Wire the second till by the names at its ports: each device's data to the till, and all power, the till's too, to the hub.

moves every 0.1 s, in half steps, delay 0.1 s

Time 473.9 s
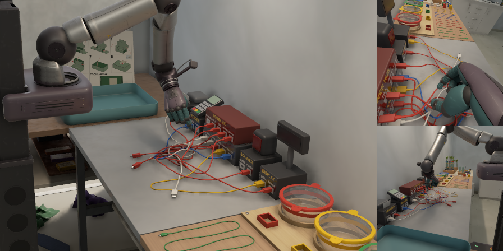C521 R504667694542591499498500400013t515527624i515567625m506544574r490540566l478539559e482556665

R486504435500550500500
R488506436500550500500
R492506437500550500500
R494508438500550500500
R495508436500550500500
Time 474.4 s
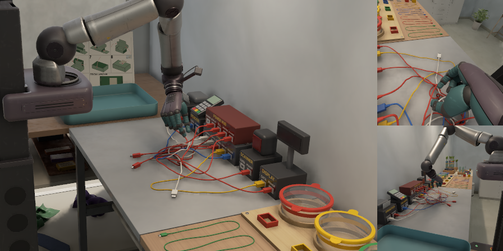C521 R502669680539591484462500407015t515526624i515568625m506544575r490540566l478539559e484558657

R492510437500550500500
R494510438500550500500
R494512438500550500500
R495512436500550500500
R495514436500550500500
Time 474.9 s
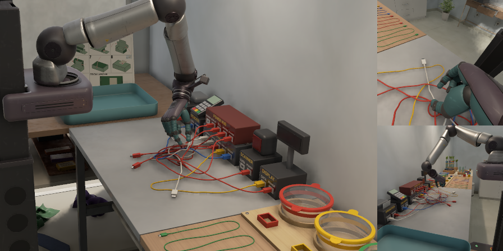C521 R500671666531591471432500427015t515526624i515568625m506544575r490540566l478539559e486560648

R495516436500550500500
R495518436500548500500
R495520436500548500500
R493520435500550500500e500526438
R493520435500550500500
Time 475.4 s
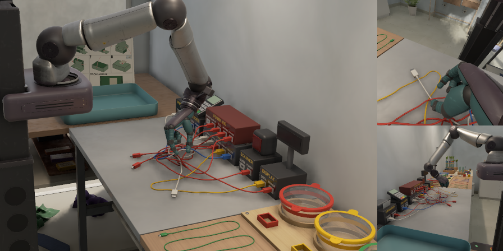C521 R499675652519591462410500456015t515526624i515568625m506544575r490540566l478539559e486563637

R493522435500550500500
R493522435500548500500
R490524436500548500500
R490524438500546500500
R490522449500538500500
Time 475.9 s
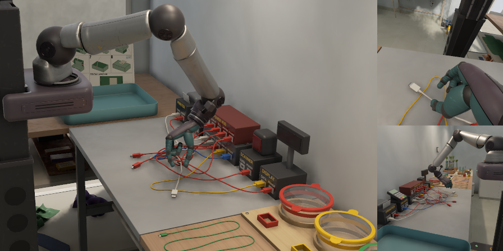C521 R497680639504591458400500491015t515526624i515568625m506544575r490540566l478539559e485568624

R491518462500528500500
R495510479
R497504490
hold
hold
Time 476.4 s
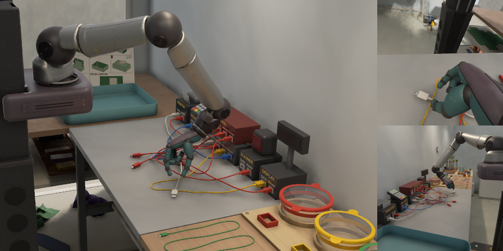C521 R496683631496591458401500510015t515526624i515568625m506544575r490540566l478539559e484571617

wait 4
R497498501
hold
hold
R497512490
R495528479500502500500
R494544470
R494552470
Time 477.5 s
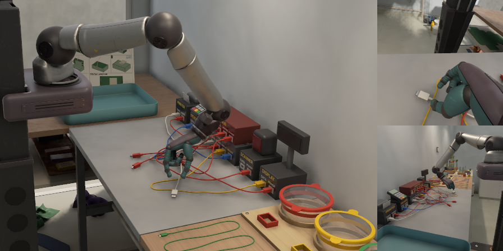C521 R496685630496591458401500510015t515526624i515568625m506544575r490540566l478539559e484572616

R496548477
R495540485
R497524492
hold
hold
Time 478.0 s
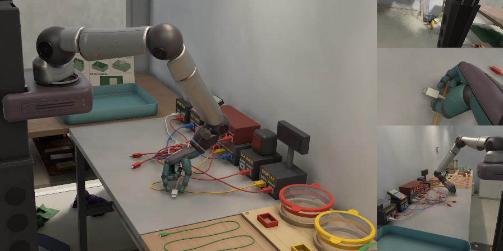C521 R495694625495591458401500511015t515526624i515568625m506544575r490540566l478539559e485579615

hold
Rt500505500i500496500
hold
Ri500496500
Rt500505500i500496500
Rt499504500i500496500
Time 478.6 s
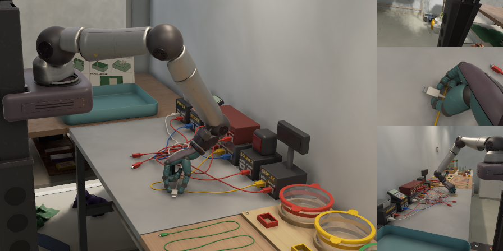C521 R495694625495591458401500511009t516530624i516564625m506544574r490540566l478539559e485579615

Rt499504500i500496500
Rt499502500i500499500
Rt500506498i501495498m500500499r500500499
Rt500510497i501491497m500500497r500500497l501500497
Rt500511496i501490497
Rt500512496i501490497m500500497r500500497
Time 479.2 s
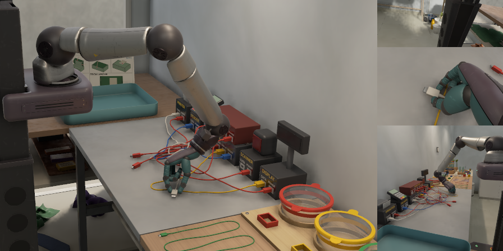C521 R495694625495591458401500511006t516532625i516561625m506544574r490540565l479539559e485579615

Rt500511497m500500497r500500497l501500498
Rt500507498i501493498m500500497l501500498
Rt499504499i500496499m500500497r500500497l500500498
Rm500500497r500501498l500501498
Ri501496499
hold
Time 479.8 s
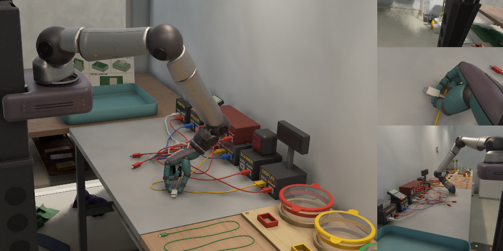C521 R495694625495591458401500511006t516532624i515561625m506544568r490541559l479540554e485579615

R499492497500498500500t500507498i501493498m500500499r500501500
R500480494500496500500m500500498r500501499l500501499
R505468482500488500500t500508498
R510466468500476500500m500500498r500501498
R517468455500464500500l500500499
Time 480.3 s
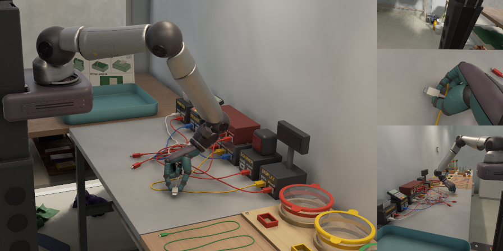C521 R496691623497591458400500507005t515532624i515561625m506544565r490542558l478541553e484577615

R520472448500458500500i501492498m500500499
R524474454498456499500t501507498
R529478468498456499500
R533482487498454499500
R536486501500454500500
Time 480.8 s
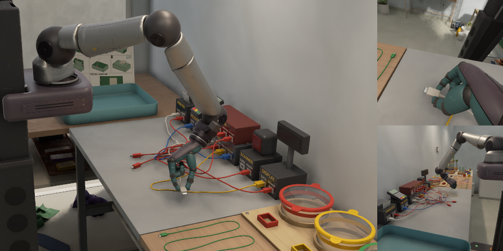C521 R501686615510591459403500477005t515532624i515561625m506544564r490542557l478541552e483570615

R538488508500454500500
R539490511500454500500
R540490513500454500500
R540490513501454498500
R540490513501456498500
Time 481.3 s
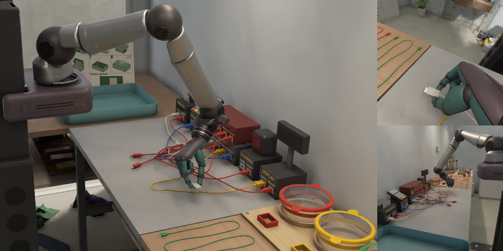C521 R511684617523591464416500446005t515532624i515561625m506544564r490542557l478541552e484566620

R540490513500456500500
R539490515498454499500
R537490521498454499500
R530492527500454500500
R526494533501454498500
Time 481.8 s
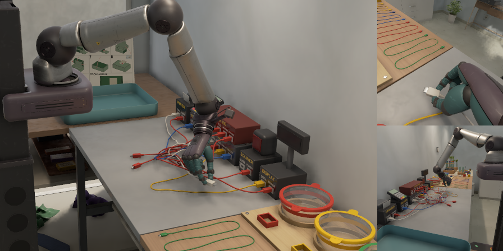C521 R520682620533590473438500421005t516532624i515561625m506544564r490542557l478541552e484563625

R521496540500454500500
R516498547501454498500e501492520
R515500551500456500500
R511500554500456500500
R511500554500454500500
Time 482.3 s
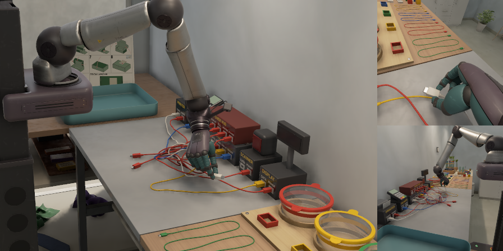C521 R524682630540591486467500405005t516532624i515561625m506544564r490542557l478541552e484561629

R511502556500454500500
R511500554500454500500
R511500554501454498500
R513502554501456498500
R511506554500456500500
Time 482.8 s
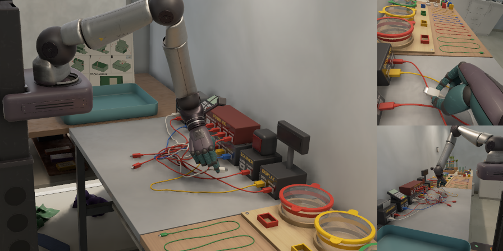C521 R527682642543591500501500400005t515532624i515561625m506544564r490542557l478541552e484559635

R511510554500458500500
R510516551500460500500
R516522549500464500500
R524526548500470500500
R535526543500478500500
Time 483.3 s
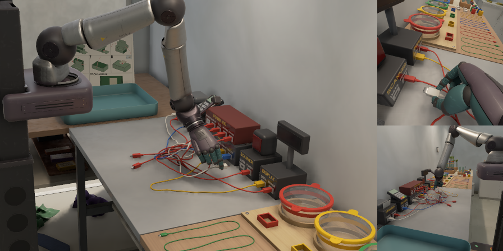C521 R530685654540591512529499404005t515532624i515561625m506544564r490542557l478541552e485560639

R541522533
R534514522
R522508510e505516498
Re503508493
hold
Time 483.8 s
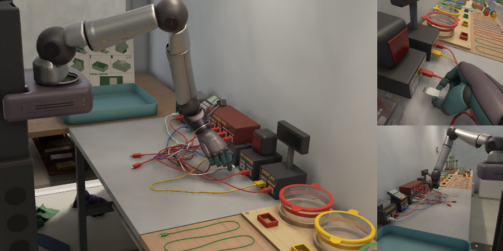C521 R537689660539591515536499407005t515532624i515561625m506544564r490542557l478541552e487565643

R498498499
hold
R500498500
R507500503503502497500
R517500506504504495500
R522500509
R522498510501504496500
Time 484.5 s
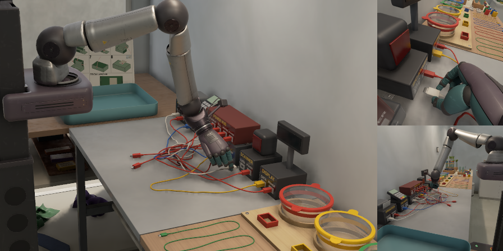C521 R539690660541590516535500407005t515532624i515561625m506544564r490542557l478541552e488566642

R518498509
R514498508
R509498504
R506498502
Rt503509498i502491497m500501499r499501499
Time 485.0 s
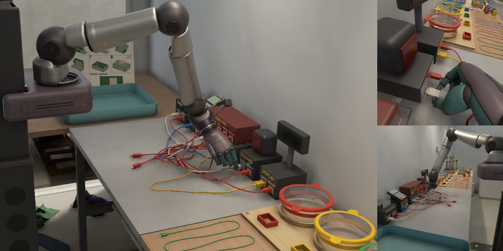C521 R542690662542589515534500406005t515532624i515561625m506544564r490542557l478541552e488568643

Rt504511497i502489496l500501499
Rt504512497i502487496
Rt503514496i502486495m500500499
R503498503501502503500t504524491i504477490m500499500
R507496505503508510500t506534485i507467483l501499500
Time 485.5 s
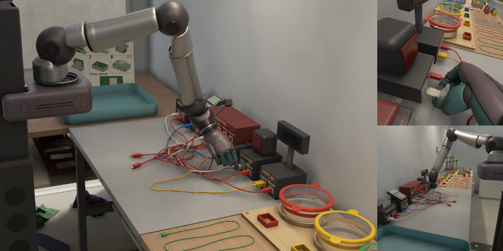C521 R543690662542589515534500406005t515533624i515561625m506545563r489543556l478542551e488568643

R508496507505512510500t506534484i506467482
R506496511505514504500i505466482
R505500508505510493500t508533484m500501499
R504504506506500485500i507466482
R506504502505492487500
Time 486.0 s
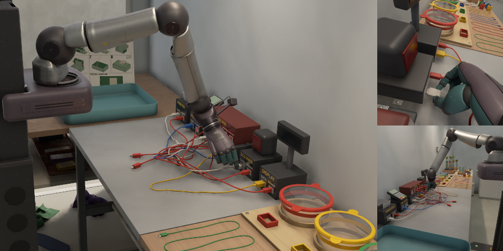C521 R543689662540591514526503404003t514535624i516561625m507545563r489543556l478541551e488568643

R508500501501484498500
R512494502498488510500
R513490505495498518500
R512492509497508514500
R506498511500514500500
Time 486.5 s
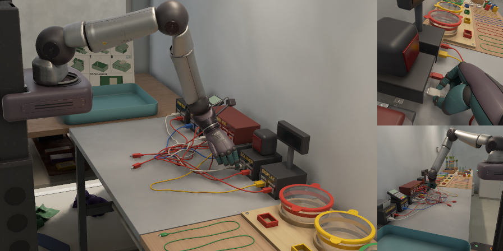C521 R544689662539591516532504405003t514534624i516560625m507545562r489543556l478541551e488567643

R505502510503510486500
R504506506506500479500
R506504502506490485500t510533484i507467482l500501500
R506500500503484499500
R510494502498488512500
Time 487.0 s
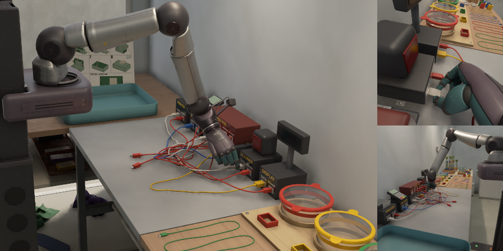C521 R544690663544588516528503404003t514535624i516561625m507545562r489543556l478541551e488568645

R511490504495498519500
R510492508495508513500
R505496510501512498500
R503500510504508489500
R502502505506500485500
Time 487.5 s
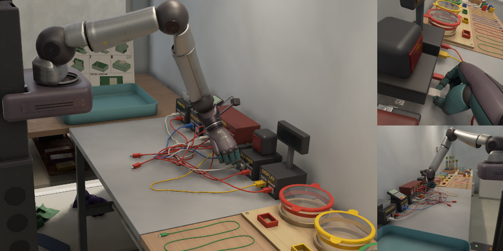C521 R545689663537592514528503404003t513535624i515561625m507545562r489543556l478542551e488567645

R504500506504494491500t511532485i507466483
R505498504501494498500
R507496505
hold
hold
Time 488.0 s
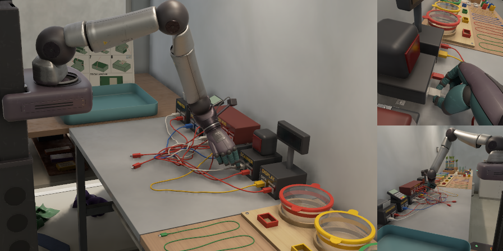C521 R544690663541590516529503404003t514535624i515561625m507545562r489543556l478542551e488567645

hold
R508496507499500502500
Rt511532484i507466482
hold
R508498507501500496500
hold
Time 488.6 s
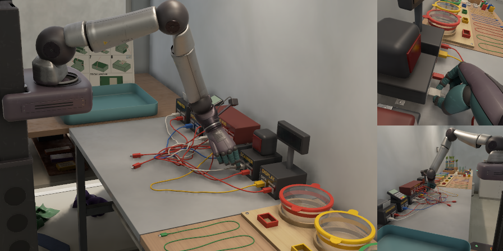C521 R545690663539591515529503404003t514535624i515561625m507545562r489543556l478542551e488567645

hold
R509498505503498499500
hold
hold
Rt512532484
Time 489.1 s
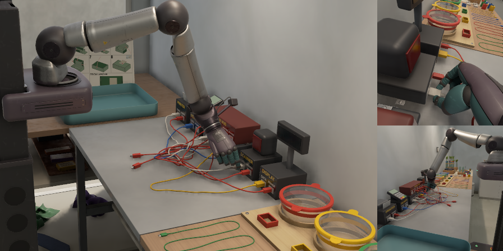C521 R545690663540590515529504404003t514535623i515561625m507545562r489543556l478542551e488567645

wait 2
R505498504t513541476i510458473
R500498500t511533483i508465481
Rt504512496i502487496
Rt500499500i500501500
Rt500497500i500504500
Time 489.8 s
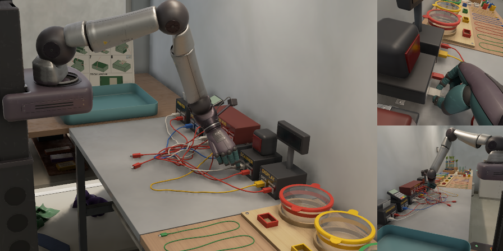C521 R544690663540590516529504404004t514534624i515561625m507545562r489543556l478542551e488567645

Rt500495500i500505500
Rt501493500i500505500m500499505r500498503l501498503
Rm500499504r500499503l500499503
Rt501497501i499500500m500498508r500498507l500499504
R496496499498500499500i500499500m500500505r500500504
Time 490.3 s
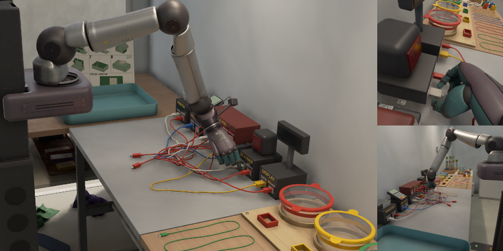C521 R545690663540590516529504404015t514527624i515568625m507544566r490542559l478541554e488567645

R489484496496500499500r500500504l501498504
R479470492493500497500m500501503r500500502
R462452483494498498500r500500502l501499503
R445442477496492499500r500500502
R435440473498478499500m499500502r500500501
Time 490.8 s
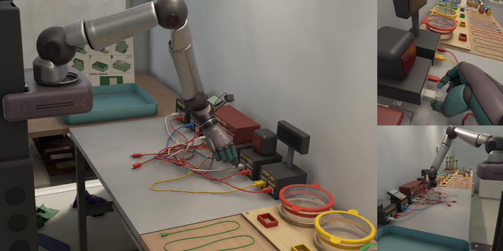C521 R541684661541590514530501405014t515527625i515567625m507544572r490541564l478539558e487563645

R435444475499466502500r500499501
R438452478499458502500
R443456482499454502500t501502500i500499500
R446464490500452500500t501507499i500495499
R449470498500450500500t500501500i499499500
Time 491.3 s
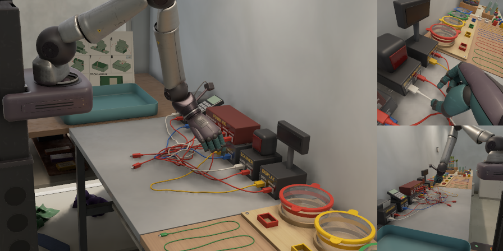C521 R528673657536590523553500415013t515528625i515567625m506544574r490540566l478539559e479548639

R451480505500452500500i500499500e476474452
R455484511500452500500
R457492518500452500500t500499500
R458494520500452500500
R459496523500452500500
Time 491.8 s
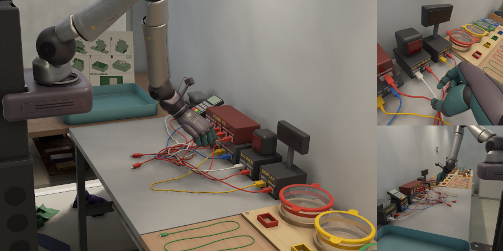C521 R518670659526591533580500439012t515528625i516566625m506544574r490540566l478539559e474542630

R458496525502450501500
R458496525502450501500
R459498523502452501500
R461498524500452500500
R461498524501452498500
